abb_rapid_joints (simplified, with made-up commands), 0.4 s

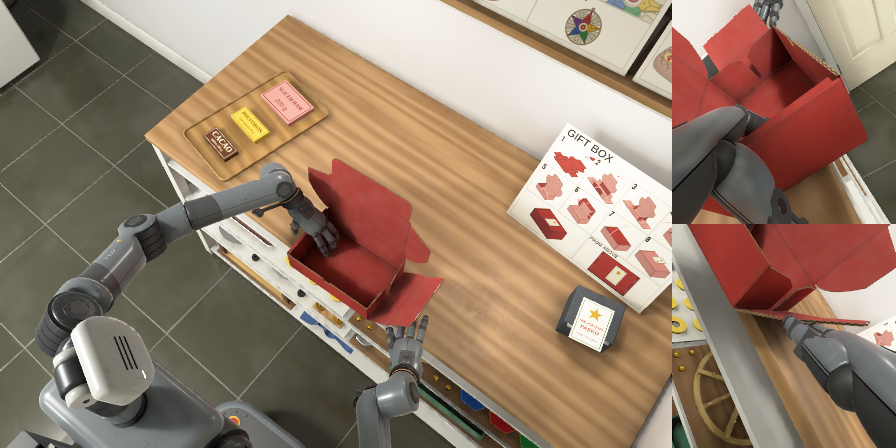R joints -8 64 -27 122 22 -37 25, 497 -283 845, 21 -8 -97, 88 45 15, 28, tips 59 103 74, 33 142 97, 6 153 101, -22 144 97. L joints 51 33 -46 65 94 -69 -65, 626 104 836, -2 -4 -100, -2 100 -4, 96, tips 17 10 122, 29 -104 124, 6 -105 124, -18 -104 121. Torso joints 681. Base. Camera 107 -406 2245, 37 30 -88, 59 -81 -3
T_ROB_R: MoveAbsJ [-7.9,64.3,-26.7,121.8,22.0,-36.5,25.1], v10, fine, tool0;
T_ROB_R: g_MoveTo 27.6;
T_ROB_R: Set_thumb [58.6,103.3,73.6];
T_ROB_R: Set_index [33.2,141.9,97.2];
T_ROB_R: Set_middle [5.6,152.9,101.3];
T_ROB_R: Set_ring [-21.9,144.4,96.9];
T_ROB_L: MoveAbsJ [50.5,33.5,-46.3,64.8,93.7,-68.5,-64.9], v10, fine, tool0;
T_ROB_L: g_MoveTo 96.0;
T_ROB_L: Set_thumb [17.2,10.1,122.4];
T_ROB_L: Set_index [28.9,-104.0,124.1];
T_ROB_L: Set_middle [5.6,-104.5,123.9];
T_ROB_L: Set_ring [-17.8,-104.4,120.9];
Set_torso [680.6];
Set_base [0.0,0.0,0.0];

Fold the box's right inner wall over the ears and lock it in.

T_ROB_R: MoveAbsJ [14.5,80.7,-36.4,118.8,67.5,-34.9,-0.9], v300, fine, tool0;
T_ROB_R: g_MoveTo 27.9;
T_ROB_R: Set_thumb [58.8,103.1,73.6];
T_ROB_R: Set_index [33.6,142.9,95.9];
T_ROB_R: Set_middle [5.6,152.6,101.9];
T_ROB_R: Set_ring [-22.1,143.9,96.5];
T_ROB_L: MoveAbsJ [51.6,31.6,-48.3,61.6,92.3,-69.3,-64.6], v40, fine, tool0;
T_ROB_L: Set_thumb [16.6,10.5,122.5];
T_ROB_L: Set_index [29.3,-104.0,123.9];
T_ROB_L: Set_middle [5.6,-102.5,125.6];
T_ROB_L: Set_ring [-17.9,-104.3,120.6];
